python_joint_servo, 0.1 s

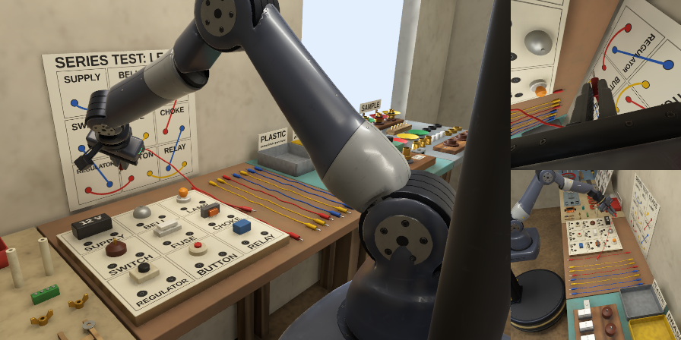R joints -17 50 64 -52 41 107, 733 81 163, 64 -35 -69, 71 61 35, 10. Torso joints 476. Base. Camera -123 463 467, 67 -65 -34, -70 -72 0
arm.servo_j([-0.290, 0.880, 1.124, -0.901, 0.722, 1.868])
arm.gripper.move(0.010)
torso.move(0.476)
base.move(0.000, 0.000, 0.000)

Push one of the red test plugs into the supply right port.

arm.servo_j([-0.381, 0.890, 1.240, -1.046, 0.728, 1.853])
arm.gripper.move(0.000)
